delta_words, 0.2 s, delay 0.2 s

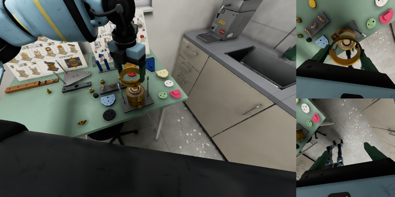R 347 103 177, 0 100 0, 99 0 -14, 110. L -68 263 310, -1 100 0, 89 0 -45, 92. Base. Head 8 54. Camera 1335, 0 81 59, 100 0 0

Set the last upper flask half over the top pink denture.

R left 1 up 1 tipaway 0 L right 6 down 41 away 3 ccw 1 close 10 B500500500 E499500
